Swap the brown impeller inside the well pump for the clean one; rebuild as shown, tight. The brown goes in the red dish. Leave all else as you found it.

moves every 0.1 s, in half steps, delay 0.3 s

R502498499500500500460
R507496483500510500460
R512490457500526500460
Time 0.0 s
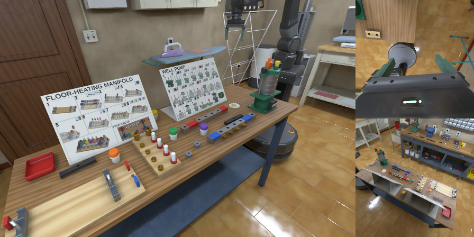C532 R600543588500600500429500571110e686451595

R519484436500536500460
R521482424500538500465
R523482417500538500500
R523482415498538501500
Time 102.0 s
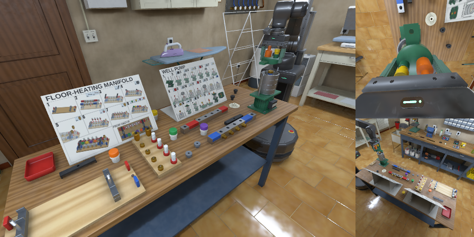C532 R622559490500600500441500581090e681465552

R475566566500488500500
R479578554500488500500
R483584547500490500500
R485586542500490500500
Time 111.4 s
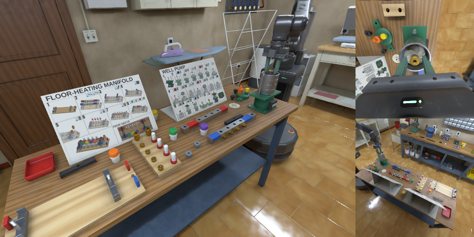C532 R625573484500600500563500422039e679470545

R501498504500612500500
R501498502500610500500
R501498502500610500500
R501500502500610500500
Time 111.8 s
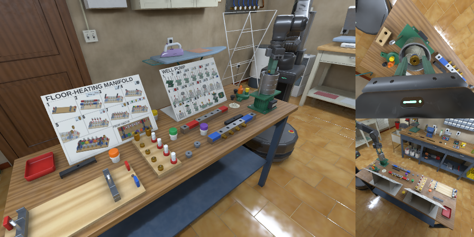C532 R625573484500600500486500401039e679470545

R501500502500610500500
R501498502500610500500
R501498502500612500500
R501498502500612500500
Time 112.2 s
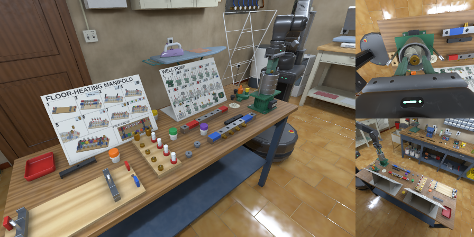C532 R625573484500600500412500452039e679470545

R501498502500610500500
R501498502500610500500
R503498501500610500500
R503498501500610500500
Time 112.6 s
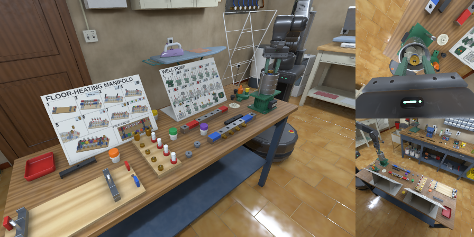C532 R625573484500600500406500534039e679470545

R501498502500610500500
R499500503500610500500
R501500502500612500500
R501498502500612500500
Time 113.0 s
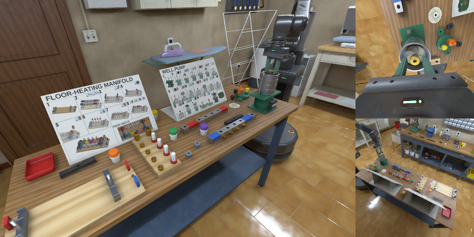C532 R625573484500600500461500592039e679470545

R501498504498610501500
R501498504498610501500
R501498502500610500500
R500498500500610500500
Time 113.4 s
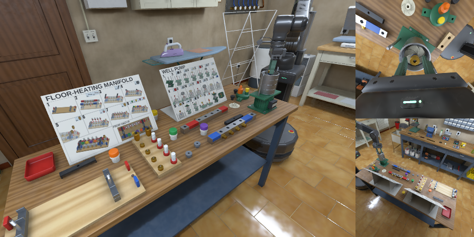C532 R625573484500600500542500591039e679470545

R501500502500612500500
R501498504500612500500
R501498502500586500500
R501498502500540500500
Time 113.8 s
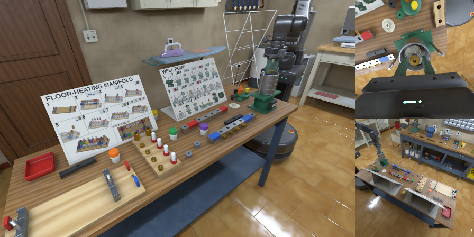C532 R625573484500600500592500540039e679470545

R501500502500510500500
hold
R501498502500500500461
hold
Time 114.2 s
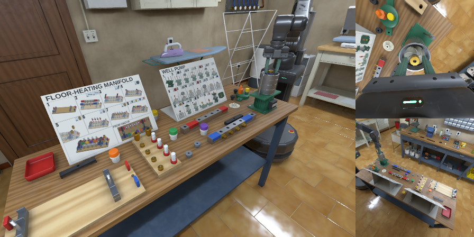C532 R625573484500600500596500471039e679470545

hold
hold
hold
hold
R501498502498474501500
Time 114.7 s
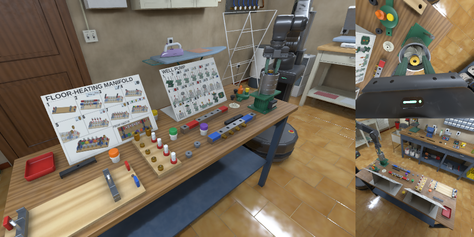C532 R625573484500600500595500470033e679470545

R501498502498430501500
R501498502500400500500
R501498502500390500500
R501498502500390500500
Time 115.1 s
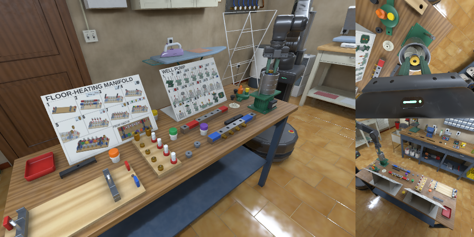C532 R625573484500600500596500472026e679470545

R501498502500390500500
R501498502500388500500
R501498502500388500500
R501498502500390500500
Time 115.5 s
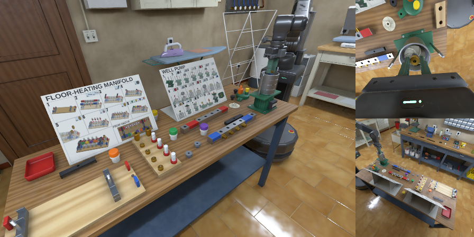C532 R625573484500600500590500544026e679470545

R501498502500390500500
R501498502500390500500
R501498502500390500500
R501498502500388500500
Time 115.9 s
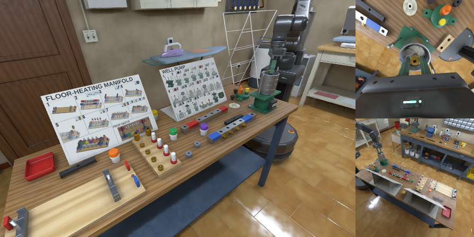C532 R625572484500600500518500598026e679470545

R501498502500388500500
R501498502500390500500
R501498502500390500500
R501498502500390500500
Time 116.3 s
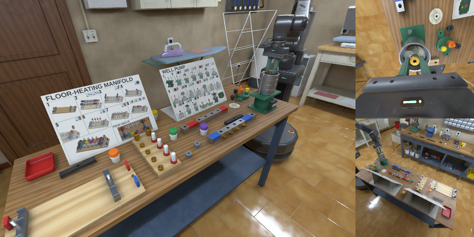C532 R625572484500600500439500579026e679470545

R501498502500388500500
R501498502500388500500
R501498502500390500500
R501498502500390500500
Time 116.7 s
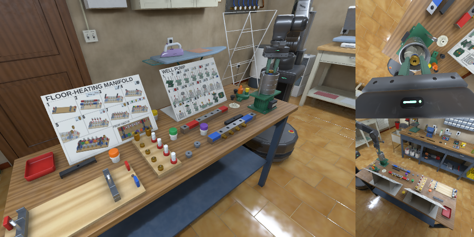C532 R625572484500600500400500508026e679470545

R501498502500390500500
R501498502500390500500
R501498502500388500500
R501498502500388500500
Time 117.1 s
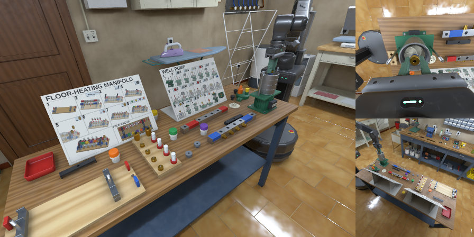C532 R625572484500600500420500440026e679470545

R501498502500390500500
R501498502500390500500
R501498502500388500500
R501498502500414500500
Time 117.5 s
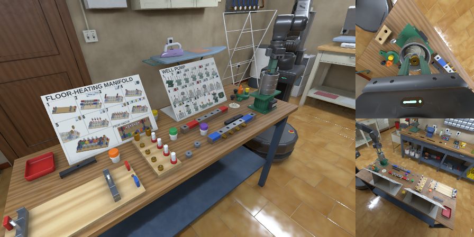C532 R625572484500600500502500400026e679470545

R501498502500458500500
hold
hold
R501498502500500500513
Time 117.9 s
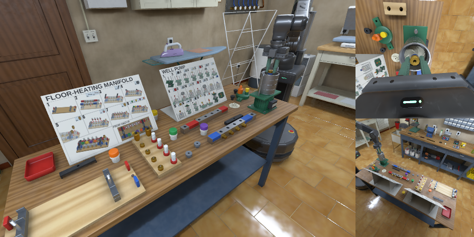C532 R625572484500600500570500429026e679470545

hold
hold
hold
R501500504500508500500
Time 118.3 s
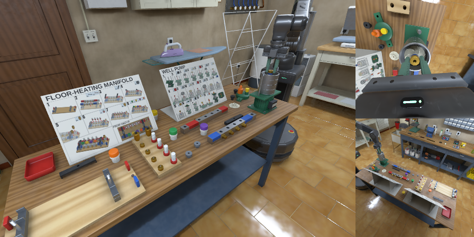C532 R625572484500600500574500433026e679470545

R501500504500548500500
R501498502500588500500
R501498502500606500500
R501498502500610500500
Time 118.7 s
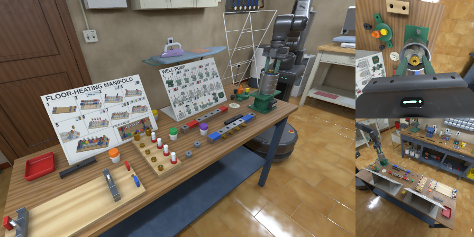C532 R625572484500600500569500428039e679470545

R501498502500612500500
R501498502500612500500
R501498502500610500500
R501498502500610500500
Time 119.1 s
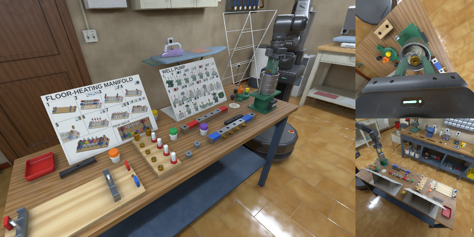C532 R625572484500600500507500400039e679470545

R501498502500610500500
R501500502500610500500
R501500504500610500500
R501498504500610500500
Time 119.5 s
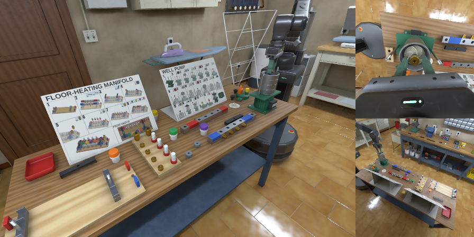C532 R625572484500600500424500435039e679470545

R501498502500612500500
R501498502500612500500
R501498502500610500500
R501498502500610500500
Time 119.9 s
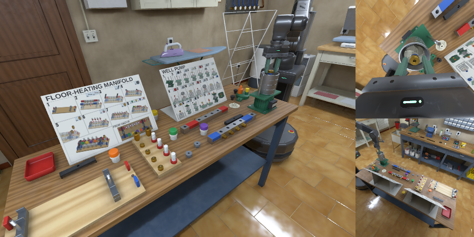C532 R625572484500600500401500513039e679470545

R503498501500610500500
R501500502500610500500
R501498502498610501500
R501498502498612501500
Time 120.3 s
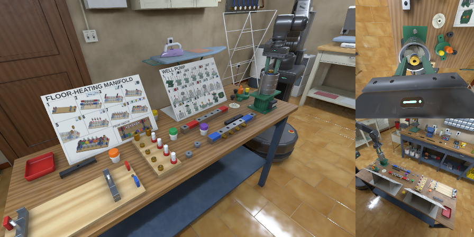C532 R625572484500600500435500576039e679470545

R501498502500612500500
R501500502500610500500
R501500502500610500500
R501498504498610501500
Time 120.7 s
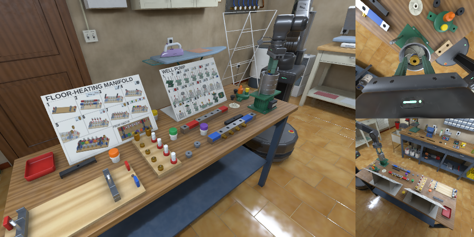C532 R625572484500600500523500597039e679470545

R501498502498610501500
R501498502500610500500
R501498502500612500500
R501498502500604500500
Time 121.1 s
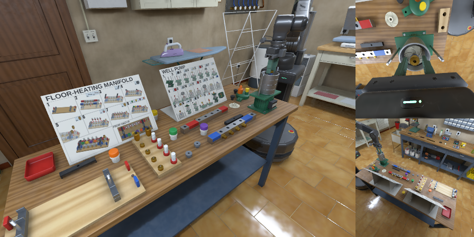C532 R625572484500600500587500549039e679470545

R501498502500564500500
R501498502500522500500
hold
R501498504500500500461
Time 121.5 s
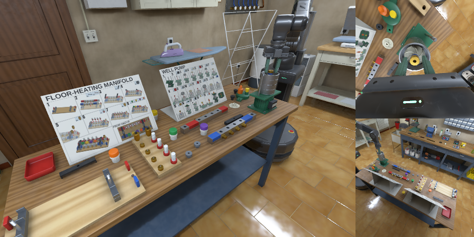C532 R625572484500600500597500474039e679470545

hold
R501500502
hold
hold
R501498502
